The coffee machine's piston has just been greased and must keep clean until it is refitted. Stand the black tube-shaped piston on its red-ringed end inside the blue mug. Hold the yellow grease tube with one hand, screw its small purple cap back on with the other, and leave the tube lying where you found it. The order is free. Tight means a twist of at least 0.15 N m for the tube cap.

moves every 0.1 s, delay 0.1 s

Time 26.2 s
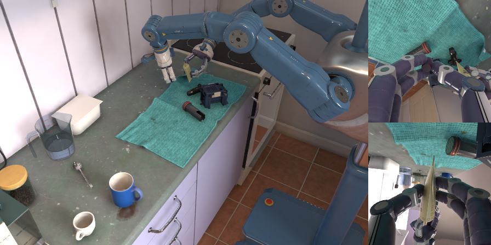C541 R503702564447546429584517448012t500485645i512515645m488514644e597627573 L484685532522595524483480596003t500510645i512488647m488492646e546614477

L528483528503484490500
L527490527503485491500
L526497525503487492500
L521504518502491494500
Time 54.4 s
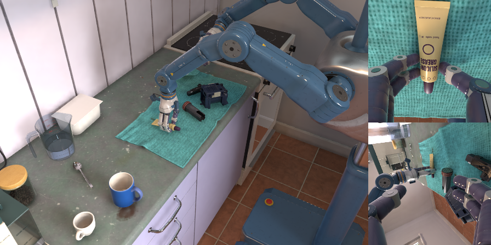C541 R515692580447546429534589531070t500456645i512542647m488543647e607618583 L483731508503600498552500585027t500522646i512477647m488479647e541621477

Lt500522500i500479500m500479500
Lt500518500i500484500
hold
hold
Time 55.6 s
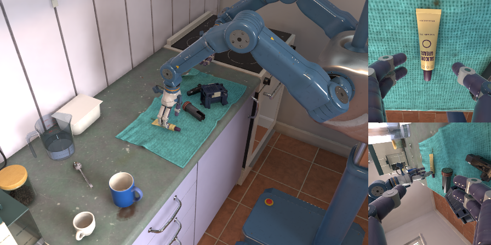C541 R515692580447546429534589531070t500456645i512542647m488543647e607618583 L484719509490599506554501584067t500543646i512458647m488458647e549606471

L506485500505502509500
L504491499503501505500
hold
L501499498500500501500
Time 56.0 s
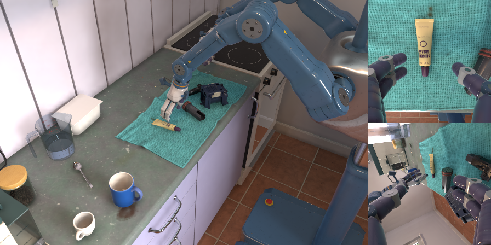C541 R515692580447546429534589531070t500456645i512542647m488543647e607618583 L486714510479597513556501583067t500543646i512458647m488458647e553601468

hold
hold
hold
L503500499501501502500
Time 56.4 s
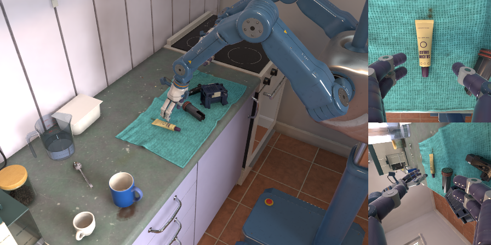C541 R515692580447546429534589531070t500456645i512542647m488543647e607618583 L486714510479597513556502583067t500543646i512458647m488458647e553601468

L506501499502502505500
L511502499503503508500
L516502500504504511500
L523502499506506511500
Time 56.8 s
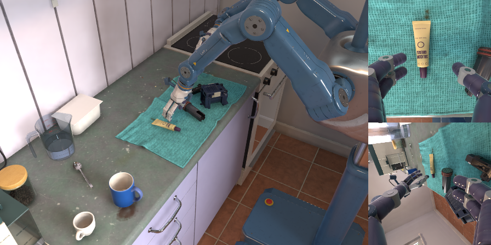C541 R515692580447546429534589531070t500456645i512542647m488543647e607618583 L489715511470594518560504580067t500543646i512458647m488458647e556598468

L531500497509509511500
L537497501512509512500
L541493504513509512500
L544491503513509510500
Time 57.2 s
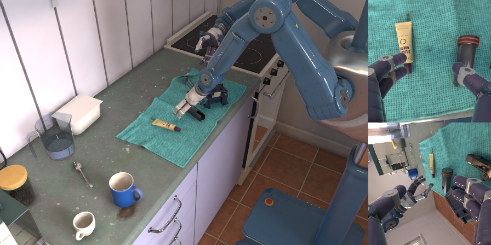C541 R515692580447546429534589531070t500456645i512542647m488543647e607618583 L502714514458584535568504573067t500543646i512458647m488458647e563593468

L545489505514509506500
L539490504512508504500
R502499498 L530492502509506502500
L517495501506503500500
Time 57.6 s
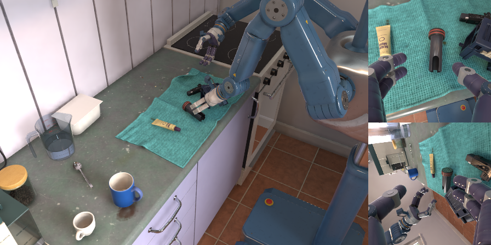C541 R515691580447546429534589531070t500456645i512542647m488543647e607618583 L516710516456574551575499566067t500543646i512458647m488458647e568589468

hold
L502500499501501500500
L501500499
hold
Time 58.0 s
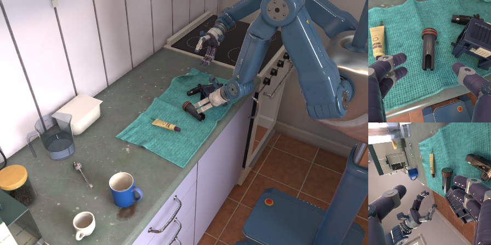C541 R515692580447546429535589531070t500456645i512542647m488543647e607618583 L519709517457572554576497565067t500543646i512458647m488458647e568589468

L501500499t500495500i500505500m500505500
L500506501
L498516503499500500500i500505500m500505500
L495529507499500501500t500495500i500505500m500505500
L492537511499499502500t500495500i500505500m500505500
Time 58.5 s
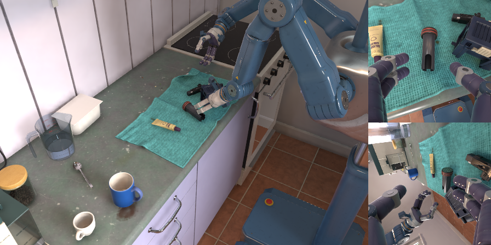C541 R515691579447546429534589531070t500456645i512542647m488543647e607618583 L518713518457573553576497565058t500538646i512463647m488462647e564594474

L493538511499499502500t500495500i500505500m500505500
L495532508t500495500i500505500m500505500
L498521504t500494500i500505500m500505500
L500511501t500494500i500505500m500505500
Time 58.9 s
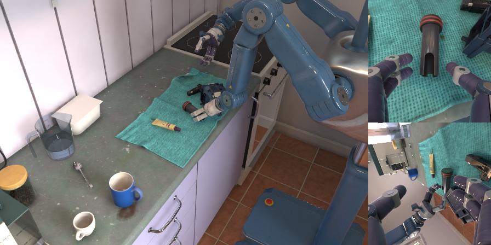C541 R515692580447546429535589531070t500456645i512542647m488543647e607618583 L515728523455573552576500565047t500532646i512468647m488468647e558606486

Lt500494500i500505500m500505500
Lt500494500i500505500m500505500
Lt500494500i500505500m500505500
Lt500494500i500505500m500505500
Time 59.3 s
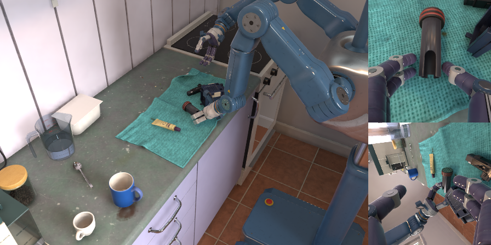C541 R515692580447546429534589531070t500456645i512542647m488543647e607618583 L514730523455572552576500565036t500526646i512473647m488473647e557607486

Lt500494500i500505500m500505500
Lt500499500i500502500m500505500
Li500501500m500506500
L501500500t500493498i500505499m500503499
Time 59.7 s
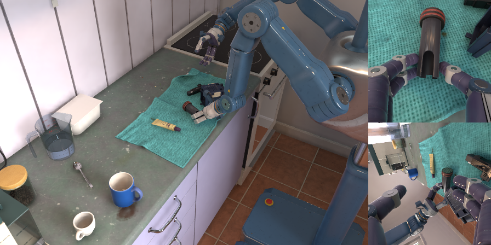C541 R515692580447546429534589531070t500456645i512542647m488543647e607618583 L514730523455572552576500565028t500522646i512477647m488478647e557607486

Lt500486495i500509497m500507497
Lt500479492i500514496m500511496
Li500514495m500513495
Li500515495
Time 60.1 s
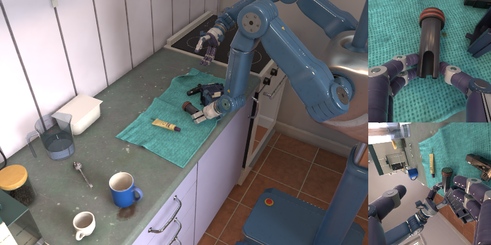C541 R515692580447546429534589531070t500456645i512542647m488543647e607618583 L514730523455572552576500565025t500520646i512477647m488479647e557607486

hold
hold
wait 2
L503499499
hold
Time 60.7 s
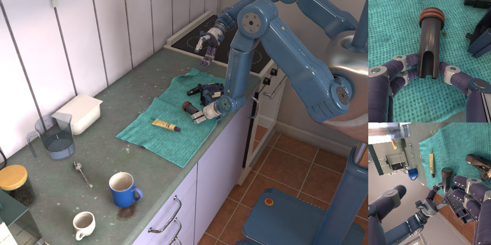C541 R515692580447546429534589531070t500456645i512542647m488543647e607618583 L514730523455572552576500565025t500520646i512478647m488479646e557607486

hold
hold
L502497499498501502500
L501493498497503505500
L501486498495505509500
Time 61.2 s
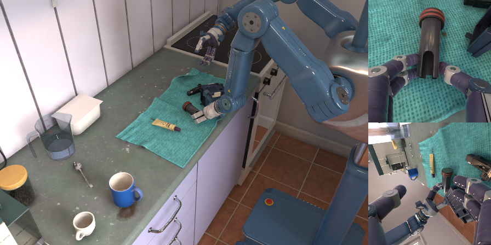C541 R515692580447546429535589531070t500456645i512542647m488543647e607618583 L514729523454573551576502565024t500520646i512478647m488479646e559606487

L500481497493507511500
L499478495491508513500
L497478491490507515500
L493479485490505516500
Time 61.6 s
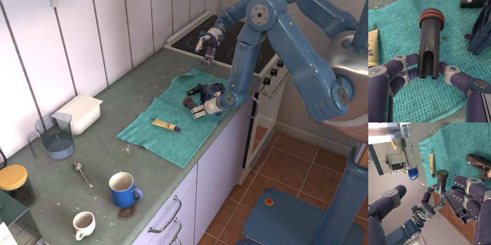C541 R515692580447546429534589531070t500456645i512542647m488543647e607618583 L513722521448570549580522556024t500520646i512478647m488479646e566600488

L489480480490504516500
L486480475489502515500
L484480472487500515500
L484481471486499514500
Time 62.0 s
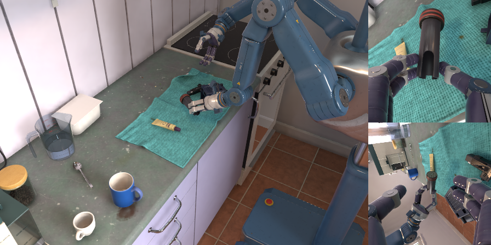C541 R515692580447546429534589531070t500456645i512542647m488543647e607618583 L508713512435564541575547546024t500520646i512478647m488479646e565595479

L483480471485499514500
L483480471485499512500
L483480471484499511500
L482480470483498511500
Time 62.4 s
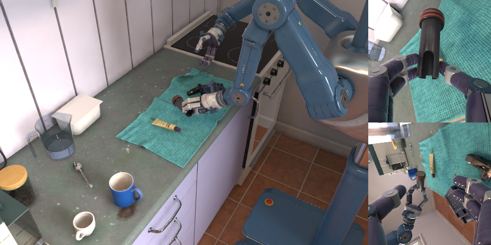C541 R515692580447546429534589531070t500456645i512542647m488543647e607618583 L500705501424559528565568534024t500520646i512478647m488479646e563592465

L482480469482497510500
L482479470482497508500
L481479470482496507500
L481479469481496505500
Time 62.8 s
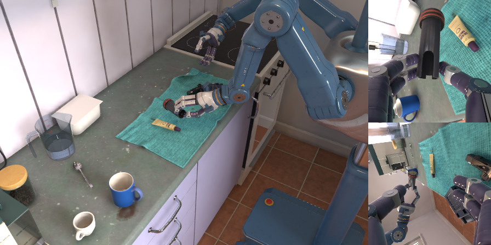C541 R515692580447546429534589531070t500456645i512542647m488543647e607618583 L492697489416554512555582517024t500520646i512478647m488479646e562590452

L481479469481496504500
L481480468481496502500
L481482468481495500500
L480486468482495498500
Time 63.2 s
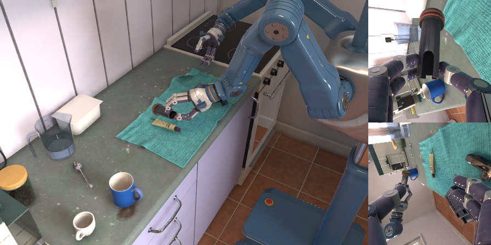C541 R515692580447546429534589531070t500456645i512542647m488543647e607618583 L484690477414551494552586496024t500520646i512478647m488479646e562591440

L481490468482495496500
L481494467482495494500
L481496468482495493500
L481497468482496491500
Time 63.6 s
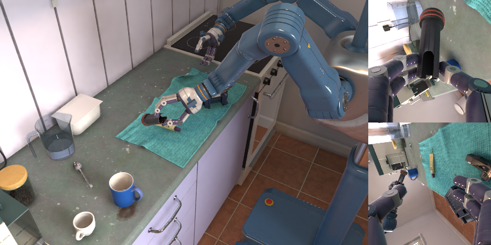C541 R515692580447546429534589531070t500456645i512542647m488543647e607618583 L476687464419553476558579479024t500520646i512478647m488479646e559594432

L482497470483497490500
L483497470484497489500
L483497469484497488500
L483497469485497488500
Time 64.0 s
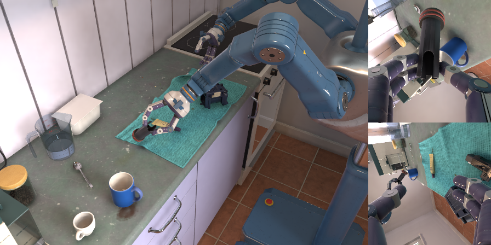C541 R515692580447546429534589531070t500456645i512542647m488543647e607618583 L468686453428558460570562464024t500520646i512478647m488479646e555598430

L483497469486497487500
L483497470487498486500
L483497469487498485500
L483497468489498484500
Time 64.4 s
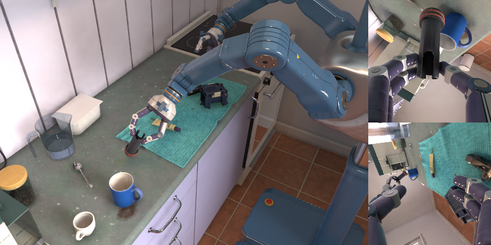C541 R515692580447546429534589531070t500456645i512542647m488543647e607618583 L461686442440561448580542457024t500520646i512478647m488479646e552601430

L482496467490499483500
L483496467491500483500
L485497469492500485500
L490497475495499488500
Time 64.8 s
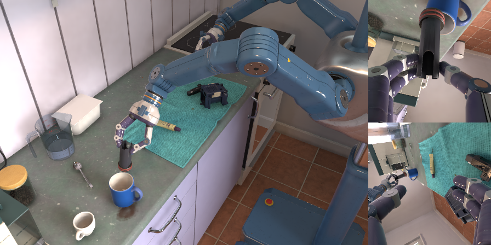C541 R515692580447546429534589531070t500456645i512542647m488543647e607618583 L453685430456565439587516454024t500520646i512478647m488479646e547606431

L495498482497500492500
L500498490
L503498494
L504498496499499500500
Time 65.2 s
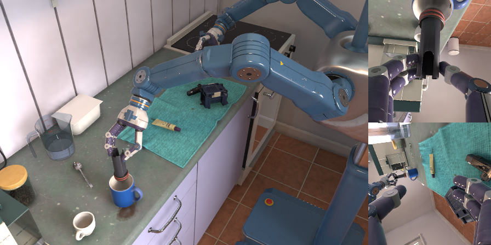C541 R515692580447546429535589531070t500456645i512542647m488543647e607618583 L449685423464567436588502453024t500520646i512478647m488479646e544610432

hold
hold
hold
hold
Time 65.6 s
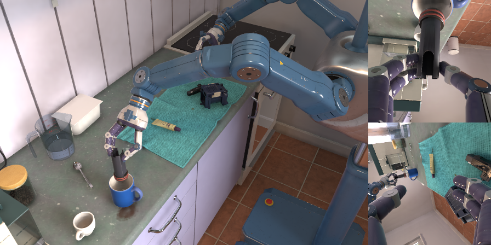C541 R515692580447546429534589531070t500456645i512542647m488543647e607618583 L449685423464567435588502453024t500520646i512478647m488479646e543610433

L504502496
L503508495
L502517495
L501525495
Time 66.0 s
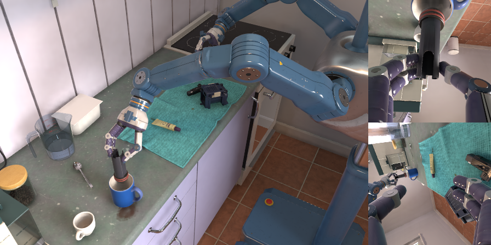C541 R515692580447546429534589531070t500456645i512542647m488543647e607618583 L449687423464567435588502453024t500520646i512478647m488479646e543611433

L502531496
L503533496499500500500
L504532497
L504529497
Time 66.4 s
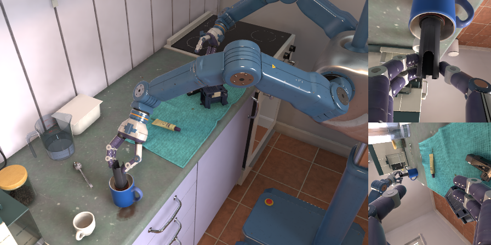C541 R515692580447546429535589531070t500456645i512542647m488543647e607618583 L448701423464567434588502453024t500520646i512478647m488479646e538618436

L504522497
L504514497
hold
L505500496
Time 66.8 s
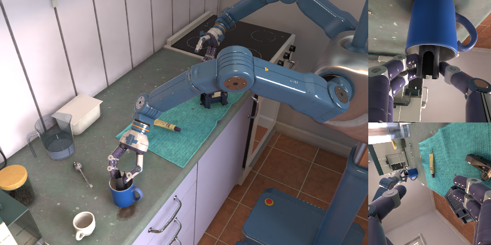C541 R515692580447546429535589531070t500456645i512542647m488543647e607618583 L448710423464567435588502453024t500520646i512478647m488479646e536622438

hold
L504498496
hold
L504500496
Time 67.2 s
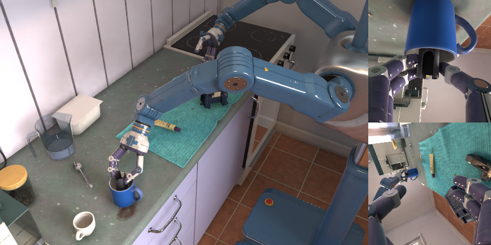C541 R515692580447546429534589531070t500456645i512542647m488543647e607618583 L448710423464567435588502453024t500520646i512478647m488479646e536622438

L504502497
L504503497
L504498496
hold
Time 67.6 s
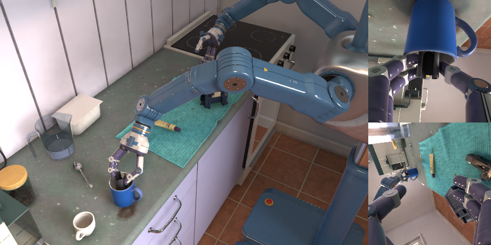C541 R515691580447546429534589531070t500456645i512542647m488543647e607618583 L448711423464567435588502453024t500520646i512478647m488479646e535622438

L503498496
hold
hold
hold
Lt500483493i500514495m500512496
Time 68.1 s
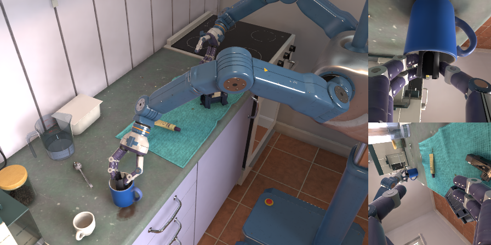C541 R515692580447546429534589531070t500456645i512542647m488543647e607618583 L448711423464567435588502453024t500520646i512478647m488479646e535622438

Lt500492497i500507498m500506498
Lt500501500i500499500m500499500
Lt500502500i500497500m500498500
Lt500504500i500495500m500496500
Lm500496500
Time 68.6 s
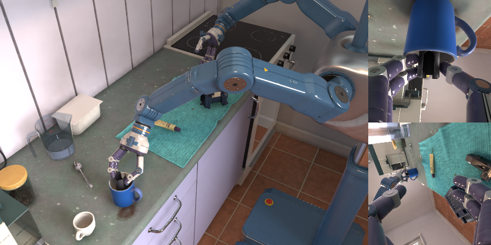C541 R515692580447546429534589531070t500456645i512542647m488543647e607618583 L448711423464567435588502453030t500523646i512476646m488477646e535622438

Li500496500
Li500496501m500499500
Lt500501500i500496501
Li500495501m500501500
hold
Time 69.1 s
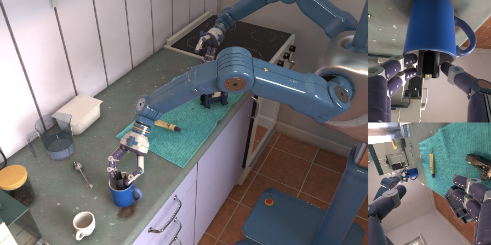C541 R515692580447546429534589531070t500456645i512542647m488543647e607618583 L448711423464567435588502453034t500525646i512474647m488474646e535622438

L504497497
L504493498i500496500
L505486500
L507478502t500501500i500498500
